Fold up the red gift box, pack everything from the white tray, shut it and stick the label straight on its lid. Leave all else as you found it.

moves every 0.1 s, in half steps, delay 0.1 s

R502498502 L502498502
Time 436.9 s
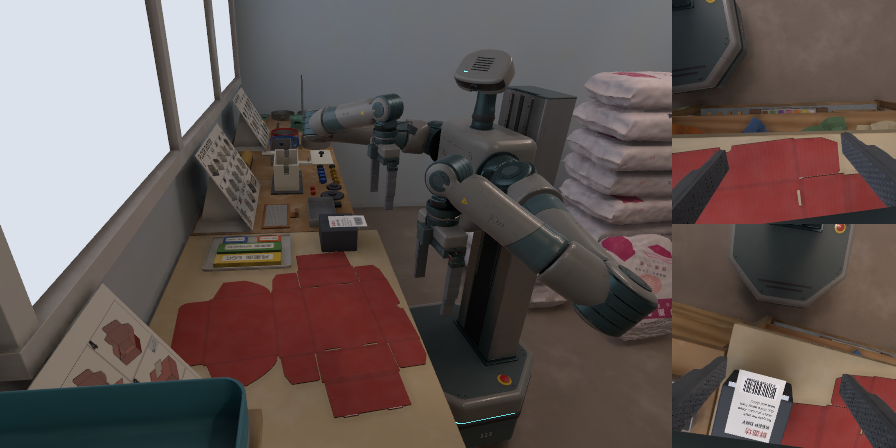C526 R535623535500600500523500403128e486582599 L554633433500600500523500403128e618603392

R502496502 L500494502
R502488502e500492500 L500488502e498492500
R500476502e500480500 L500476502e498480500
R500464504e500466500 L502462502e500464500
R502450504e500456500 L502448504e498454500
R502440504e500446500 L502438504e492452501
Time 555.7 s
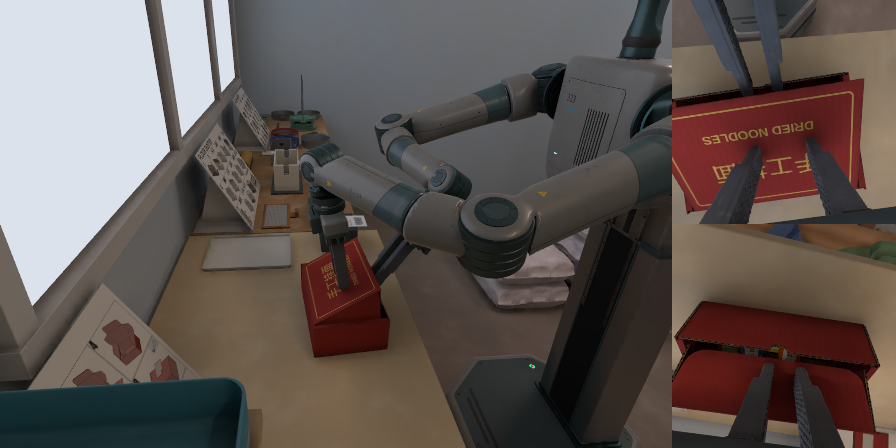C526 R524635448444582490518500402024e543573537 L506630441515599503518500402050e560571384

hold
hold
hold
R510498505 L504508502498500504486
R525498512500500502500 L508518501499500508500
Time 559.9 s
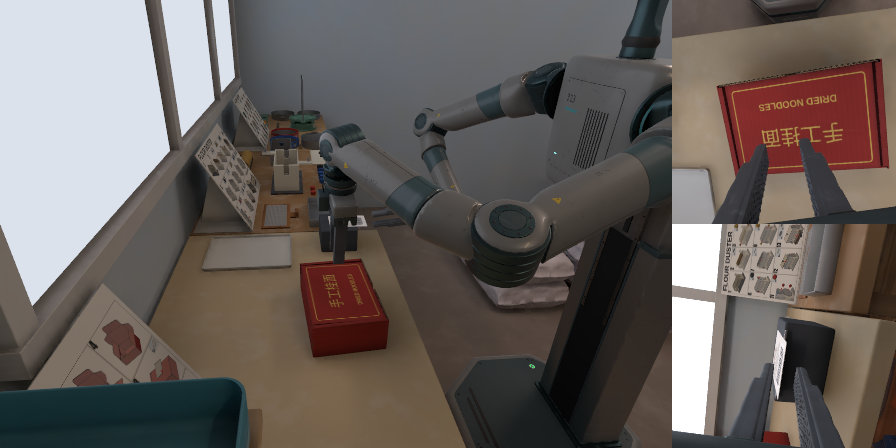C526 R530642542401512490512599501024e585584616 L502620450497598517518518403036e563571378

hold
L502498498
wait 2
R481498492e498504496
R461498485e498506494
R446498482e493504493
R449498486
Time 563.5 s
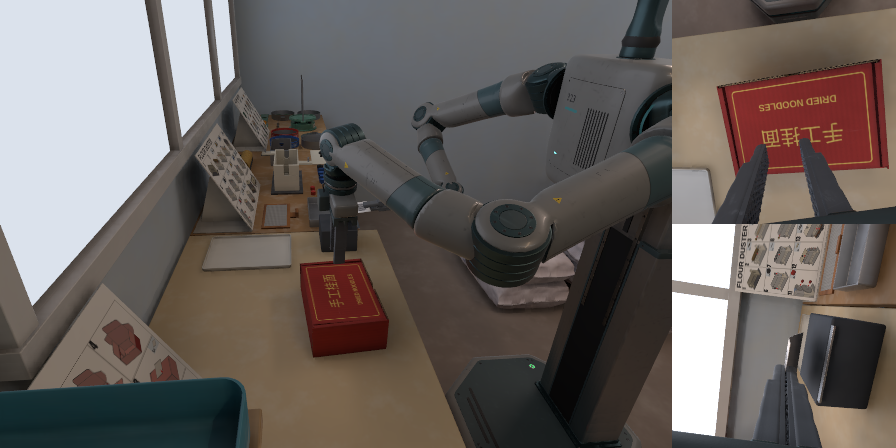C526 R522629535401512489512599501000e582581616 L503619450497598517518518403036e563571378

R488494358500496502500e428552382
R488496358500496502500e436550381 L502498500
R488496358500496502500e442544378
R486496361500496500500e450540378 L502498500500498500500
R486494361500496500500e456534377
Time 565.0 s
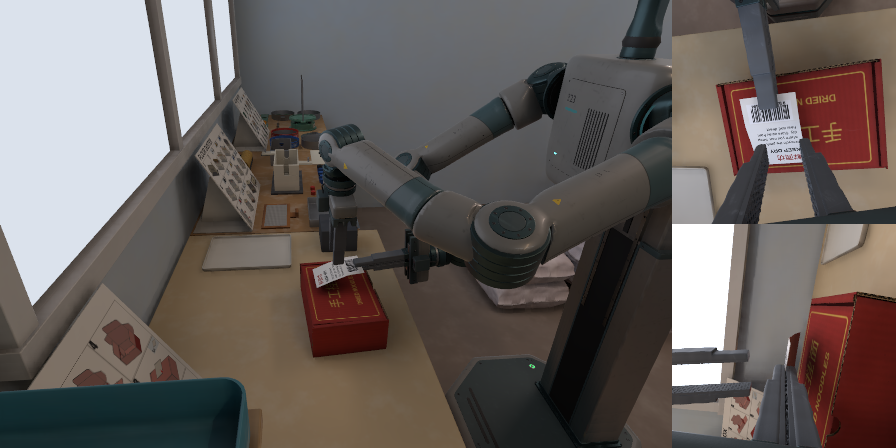C526 R513631455402508482508600502000e558603546 L502620449497598517518518403036e563571378

hold
hold
hold
hold
hold
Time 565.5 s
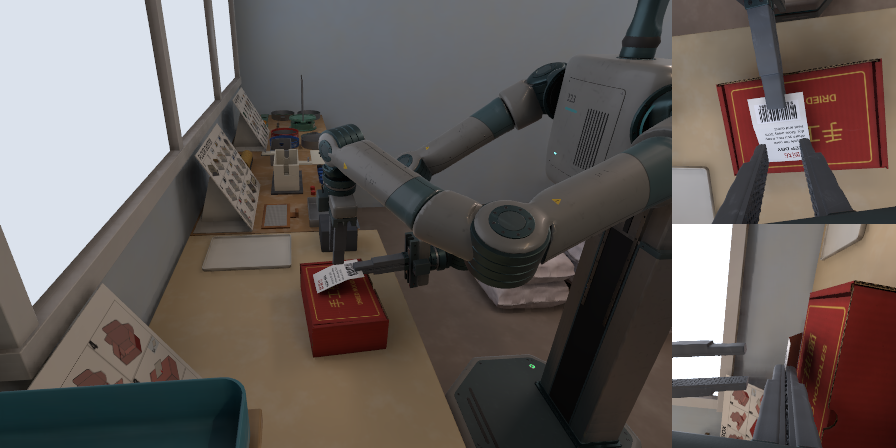C526 R513632454402508482508600502000e558603545 L502620449497598517518518403036e563571378

R502498504 L502498502
hold
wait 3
R500502500500500498500 L492518503490500499500
R498506498 L482536505480500498500
R498508498500500496500 L473554508472500496500
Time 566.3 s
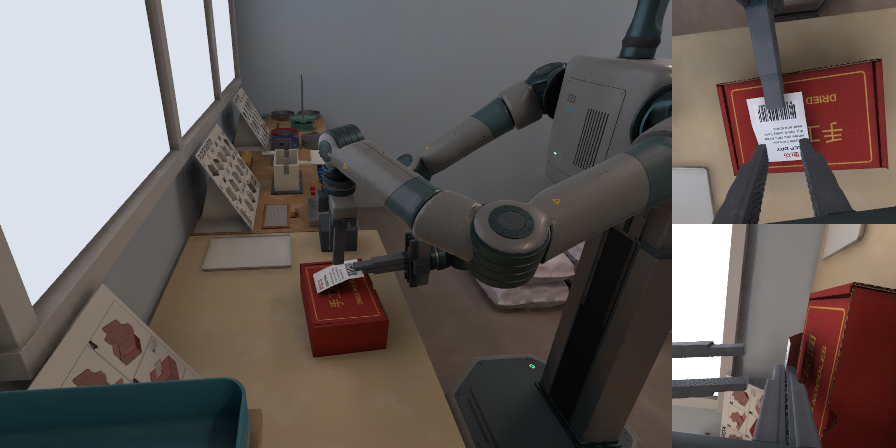C526 R513632454402509481508600502000e558603545 L502620449497599517519517403036e563571379

R498512498500500496500 L469560509472500496500
R504520500501500490500 L468572505478500496500e480504570
R508528501501500486500 L472580502e489516555
R508524501501500486500 L480570502496500500500
L490550501
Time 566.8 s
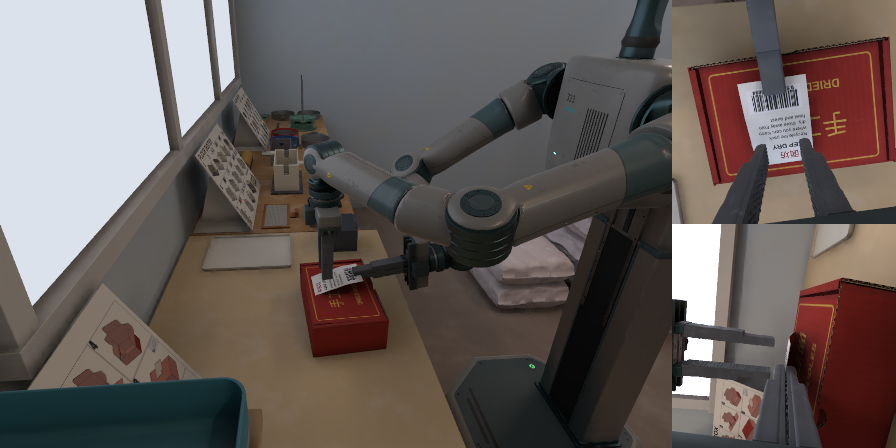C526 R513635453403514482513599503000e559604545 L495634451501600500519500402036e558571392

L498530500
L500520500
L502512502
hold
hold
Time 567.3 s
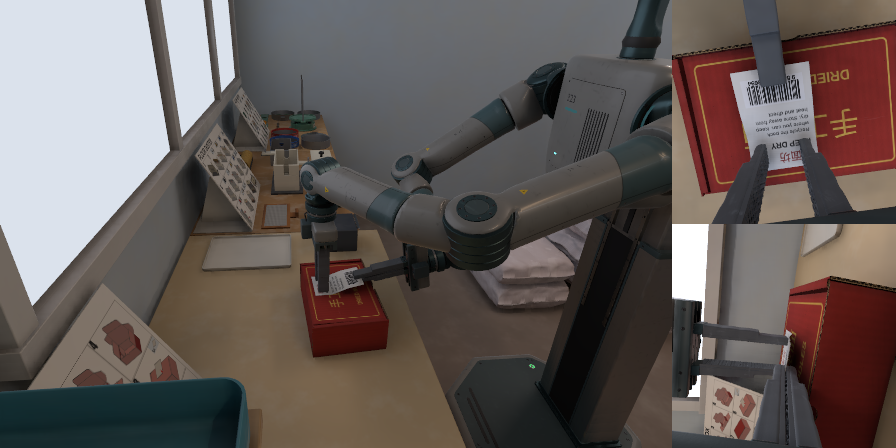C526 R513637453403517482517598503000e559604545 L494640451500600500519500402037e558574394

R504498500500500500514
R504498500500500500509
hold
hold
hold
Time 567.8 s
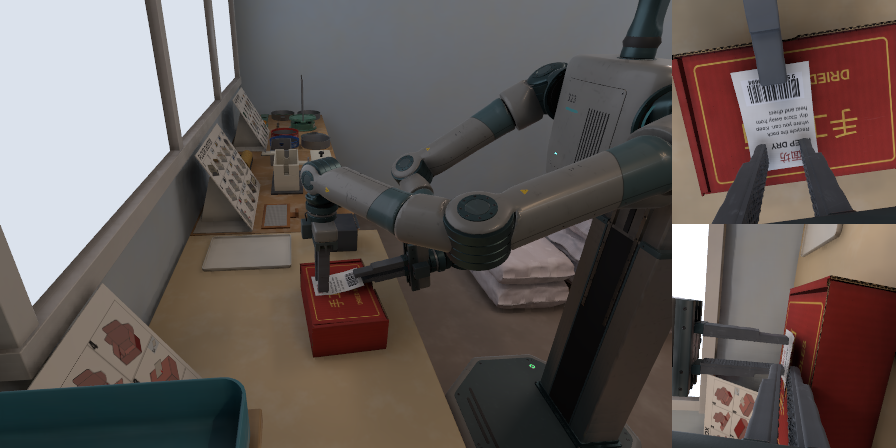C526 R513637453403517482517598503008e559604545 L494640451499600500519500402036e558574394

R502494502
R521490506
R549486516e505506508
R565484533e508506521 L506500501
R559482553502500498500e505500542 L514482503
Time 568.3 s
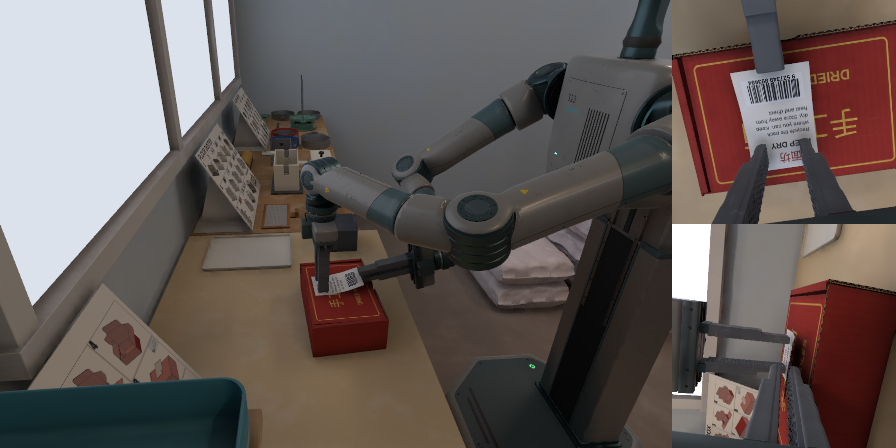C526 R517636455403518482517598503008e559605546 L494640451499600500519500402036e558574394

R540478571e503492560 L529474506
R529476580502500496500e500486572 L549472510
R523474582500500496500e500480576 L555488509
R521474583500500496500e501476578 L549508508
R519474583500500496500 L531522505
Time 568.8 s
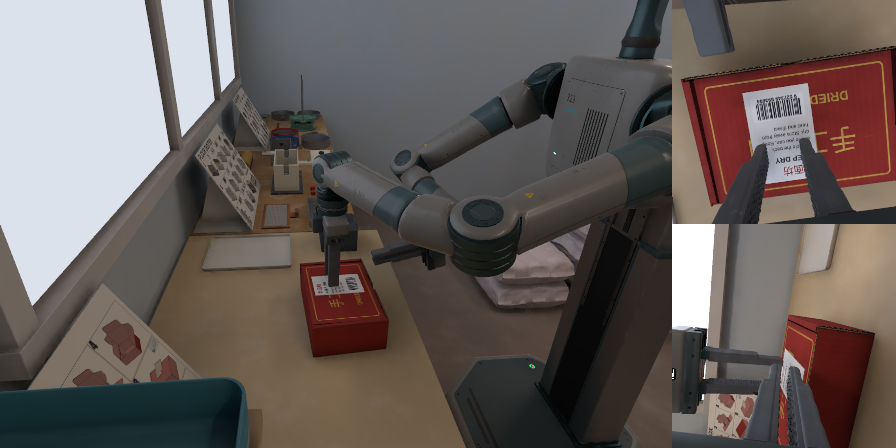C526 R525632469404520481520598504008e560603557 L501637452499600500519500402036e559574390

R517474583502502496500 L514528503
R517474585502502496500 L506524501
R519476585502502496500e511472581 L504516500
R516480569 L508500501
R510488543 L514482503
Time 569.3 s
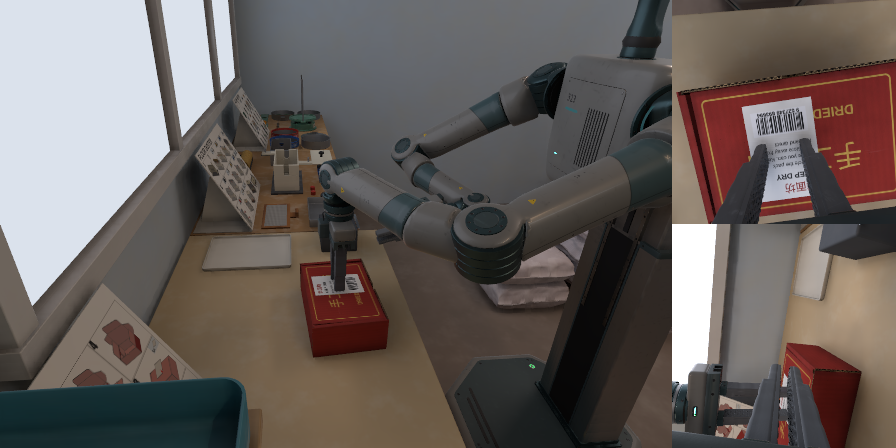C526 R529627486405524482523597504008e562598574 L503641453499600500519500402036e561577389

L529472506
L547470506
R504496500500500500500 L555486509
L551508508
L533522505
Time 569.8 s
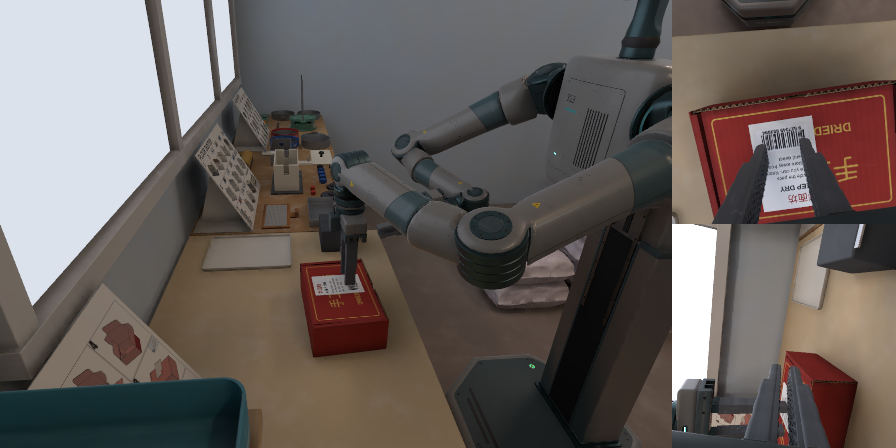C526 R530626490405524482524597504008e563596579 L510637454499600500519500402036e562577386

L516530503
L506526501
L504518500
L504490500e496490500
L502454500
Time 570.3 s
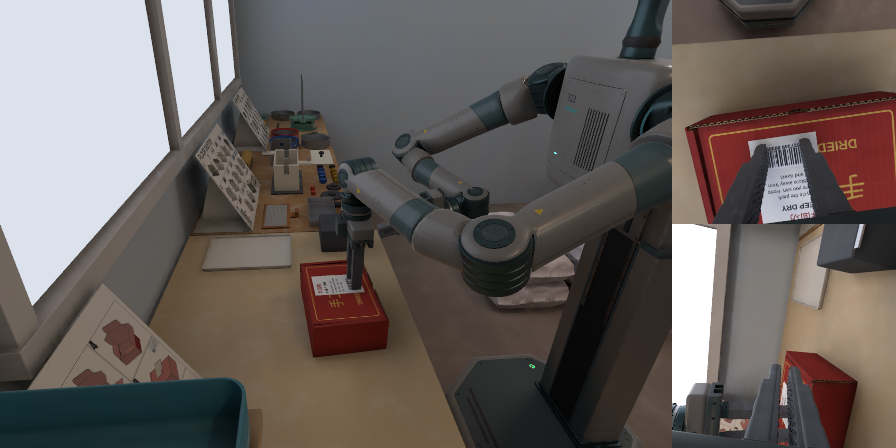C526 R530626490405524482524597504008e563596579 L513641454499600500519500402036e563580386

L502436500
L502442500
hold
L504490500
hold
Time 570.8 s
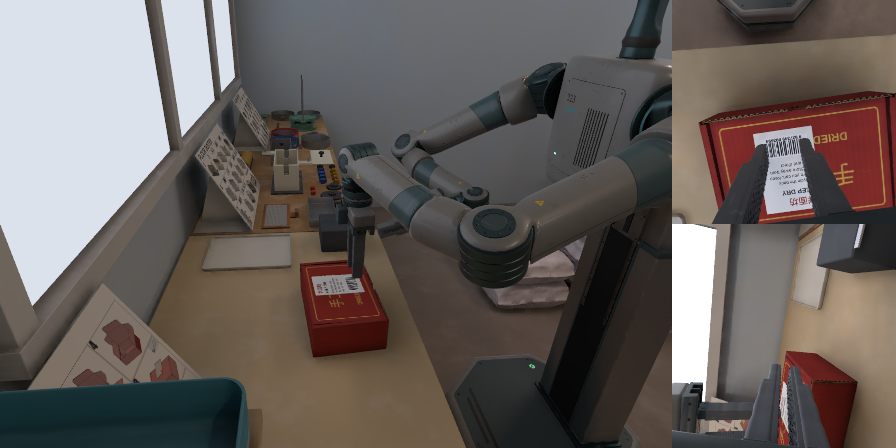C526 R530626490405524482524597504008e563596579 L513633454500600500519500402036e562576385

hold
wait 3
R504498498
hold
hold
hold
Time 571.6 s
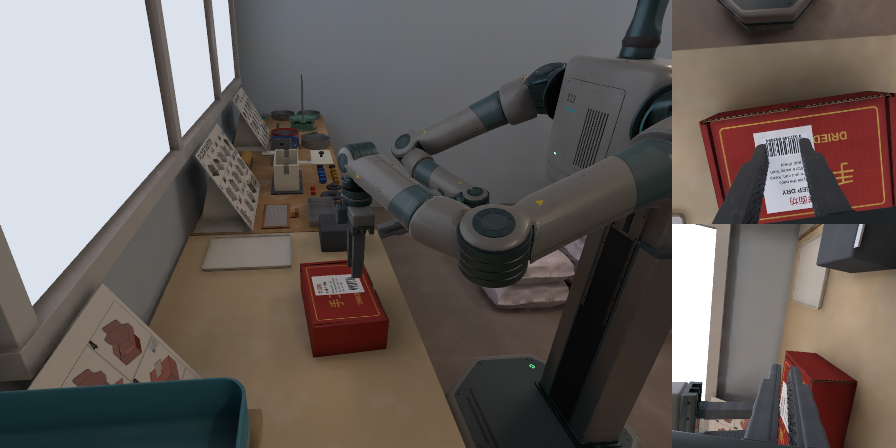C526 R530626490405524482524597504008e563596579 L513633454500600500519500402036e562575385

R501492508500500500540 L509480467504500502540
R500486518500500500540 L517462436510500503540
R498482526500500500540 L522446406514500503536
R500480528500500502536 L528442399518500502500
R499480530 L528442397518500502500
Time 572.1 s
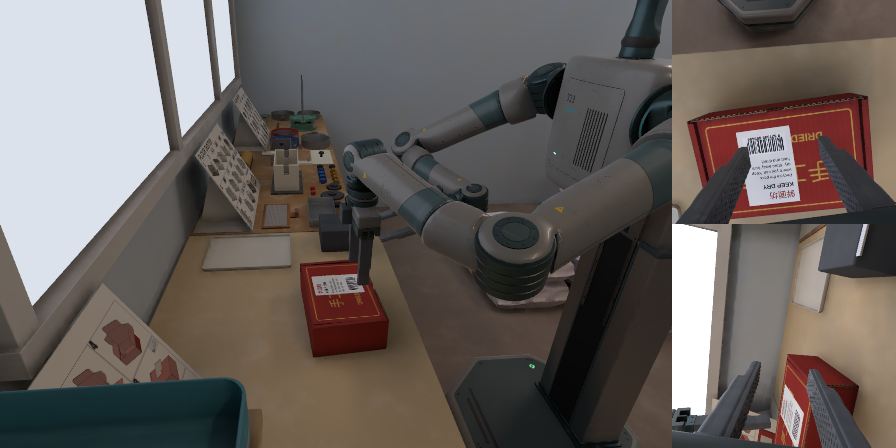C526 R529624492405525482524597504067e563595581 L515627445498600505519506402080e565574376

R499480530 L526444400516500503500
R499480532500500500500e503472534 L526442400516500503500e562474401
R499480530 L526442400516500503500
R499480532 L526440398516500503500
R499480530 L526444403516500501500
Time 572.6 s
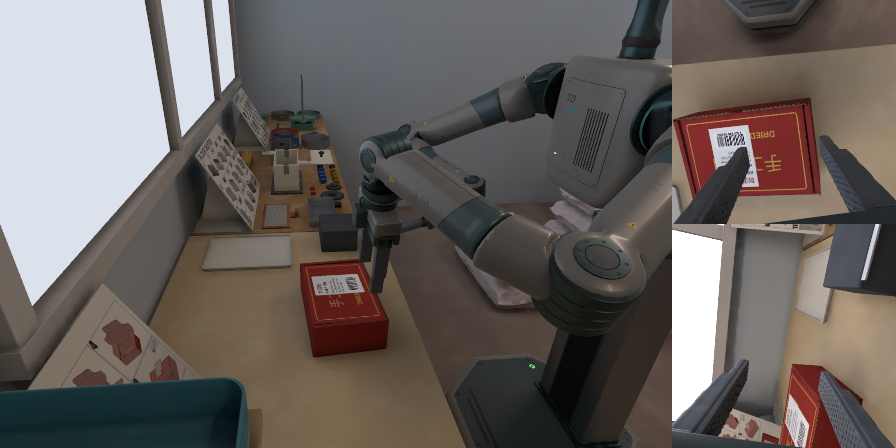C526 R529620499405524482524597504080e564591588 L520616424496598518518518403080e578570354

R500486522 L518460430512500501500
L511476463
hold
hold
hold
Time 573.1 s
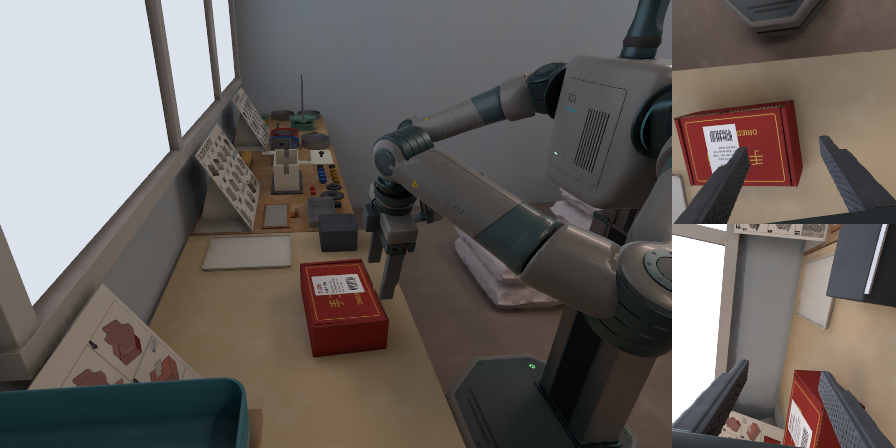C526 R528618502405524482524597504080e565588593 L522610413495597524518525405080e588567342

L502498502
hold
hold
hold
hold
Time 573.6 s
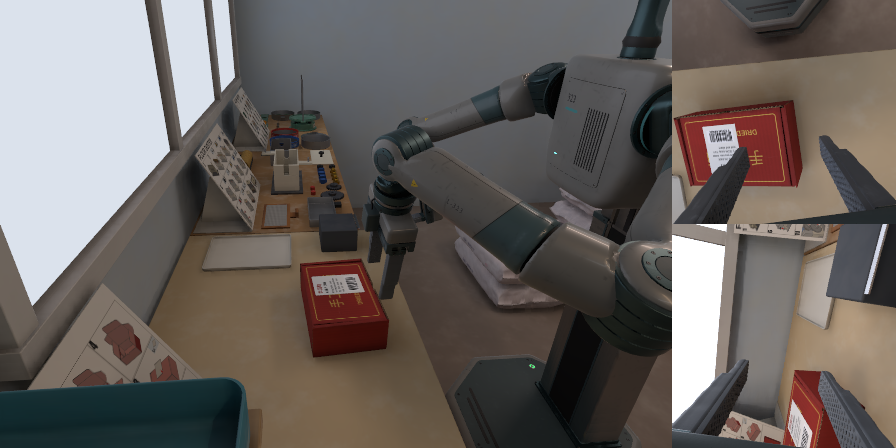C526 R528618502405524482524597504080e565588593 L522610413495597524518525405080e587567343

hold
hold
hold
hold
hold
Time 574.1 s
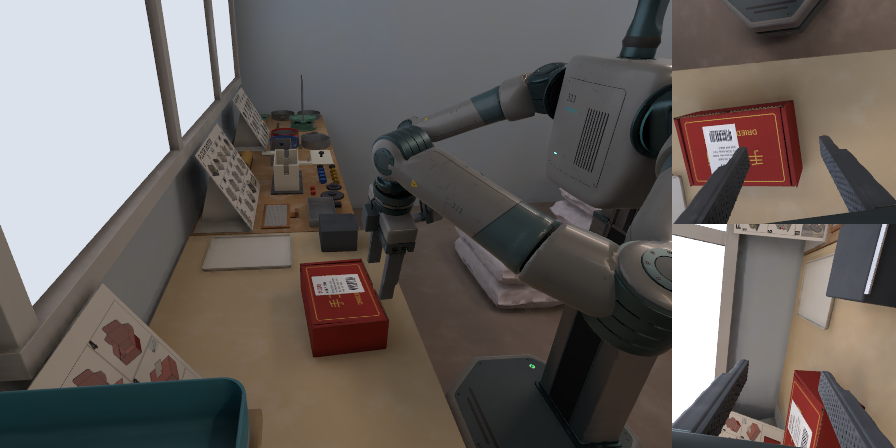C526 R528618502405524482524597504080e565588593 L522610413495597524518524405080e587567343

done
